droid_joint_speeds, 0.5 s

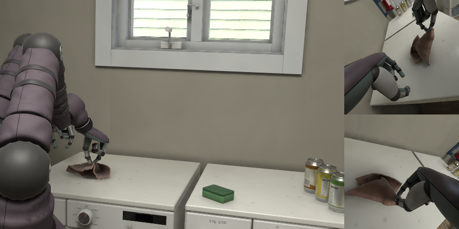R joints -71 61 -11 92 -59 33 113, 451 376 79, 0 17 -99, 100 4 0, 0, tips 16 32 139, 15 49 140, 7 37 66, -9 36 58, -22 35 52. L joints 22 28 -45 80 50 70 -111, 409 619 94, 0 0 -100, -87 50 0, 15, tips 15 -20 139, 15 -64 140, 7 -35 80, -9 -32 70, -22 -32 63. Torso joints 517. Camera -119 -981 467, 56 82 -14, 83 -56 4

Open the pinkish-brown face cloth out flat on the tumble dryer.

[-0.16, -0.08, -0.30, 0.45, -0.30, -0.34, 0.36, 1.00, 0.000, 0.000, 0.000, 0.000, 0.000, 0.000, 0.000, 0.000, 0.000, 0.000, 0.000, 0.000, -0.002, 0.003, -0.001, 0.00, 0.00, 0.00, 0.00, 0.00, 0.00, 0.00, 0.87, 0.000, 0.000, 0.000, 0.000, 0.000, 0.000, 0.000, 0.000, 0.000, 0.000, 0.000, 0.000, 0.000, 0.000, 0.000, 0.000]
